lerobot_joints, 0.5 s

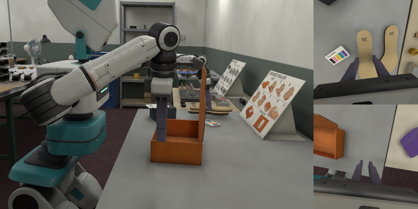R joints 116 72 -86 97 -68 113 -147, 395 -381 171, 0 17 -98, -2 -98 -17, 21. L joints 114 44 -122 55 -69 76 8, 623 437 60, 21 1 -98, -5 100 0, 52. Torso joints 209. Base. Camera 418 -1122 421, -5 97 -22, 100 6 2
{"right_j1.pos": 115.6, "right_j2.pos": 72.3, "right_j3.pos": -85.6, "right_j4.pos": 96.5, "right_j5.pos": -68.4, "right_j6.pos": 112.6, "right_j7.pos": -147.1, "right_grip.pos": 17, "left_j1.pos": 113.6, "left_j2.pos": 44.1, "left_j3.pos": -122.2, "left_j4.pos": 54.7, "left_j5.pos": -69.3, "left_j6.pos": 75.8, "left_j7.pos": 8.3, "left_grip.pos": 41, "t1.pos": 209.0, "forward.pos": 0.0, "left.pos": 0.0, "turn_left.pos": 0.0}

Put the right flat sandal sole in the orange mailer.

{"right_j1.pos": 115.6, "right_j2.pos": 72.3, "right_j3.pos": -85.6, "right_j4.pos": 96.6, "right_j5.pos": -68.4, "right_j6.pos": 112.5, "right_j7.pos": -147.1, "right_grip.pos": 17, "left_j1.pos": 118.3, "left_j2.pos": 45.1, "left_j3.pos": -120.6, "left_j4.pos": 59.9, "left_j5.pos": -69.5, "left_j6.pos": 79.8, "left_j7.pos": 5.2, "left_grip.pos": 29, "t1.pos": 209.0, "forward.pos": -0.1, "left.pos": -0.1, "turn_left.pos": 0.0}
